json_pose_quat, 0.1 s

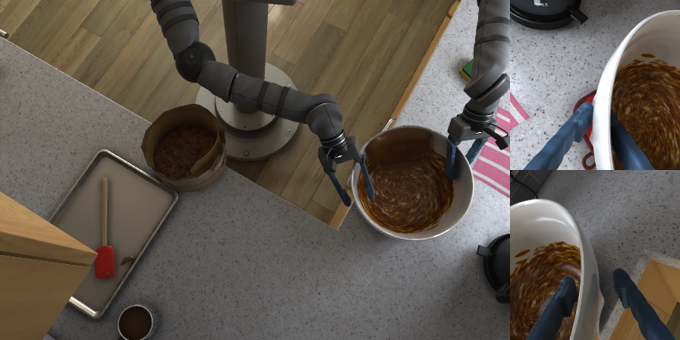R 620 365 986, 63 50 -59, 29 -86 -43, 47. L 541 603 1020, 58 5 -81, 28 -95 14, 6. Camera 883 115 2120, -26 -2 -97, -10 100 0
{"right": {"position": [0.620, 0.365, 0.986], "rotation": [0.262, -0.890, -0.051, -0.370], "gripper": 0.047}, "left": {"position": [0.541, 0.603, 1.020], "rotation": [0.025, 0.939, 0.157, 0.304], "gripper": 0.006}}

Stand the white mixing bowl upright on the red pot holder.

{"right": {"position": [0.620, 0.360, 0.997], "rotation": [0.262, -0.888, -0.053, -0.375], "gripper": 0.052}, "left": {"position": [0.542, 0.602, 1.024], "rotation": [0.031, 0.937, 0.168, 0.305], "gripper": 0.000}}
